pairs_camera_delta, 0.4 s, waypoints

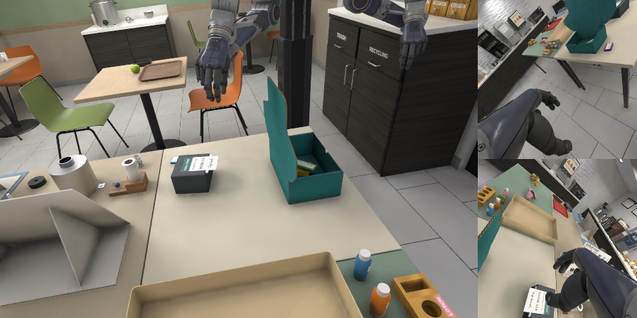R -53 -178 751, 1 84 54, -29 51 -81, 46, tips 15 16 124, 24 78 126, 6 77 125, -10 40 66, -22 39 60. L 624 -367 1055, 10 82 57, 30 -57 77, 70, tips 15 -4 125, 24 -89 126, 6 -89 125, -10 -40 66, -21 -40 59. Base. Camera 1363, -11 -82 -57

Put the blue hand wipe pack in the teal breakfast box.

R: position x=-83 y=+53 z=+116 rotation rx=+0.1 ry=-2.1 rz=-4.5 grip=+1 thumb thumb_x=+0 thumb_y=+0 thumb_z=+0 index index_x=+0 index_y=+0 index_z=+0 middle middle_x=+0 middle_y=+0 middle_z=+0 ring ring_x=+0 ring_y=+0 ring_z=+0 little little_x=+0 little_y=+0 little_z=+0 | L: position x=+0 y=+0 z=+0 grip=+1 thumb thumb_x=+0 thumb_y=+0 thumb_z=+0 index index_x=+0 index_y=+0 index_z=+0 ring ring_x=+0 ring_y=+0 ring_z=+0 little little_x=+0 little_y=+0 little_z=+0 | base forward=+0 left=+0 turn_left=+0.0
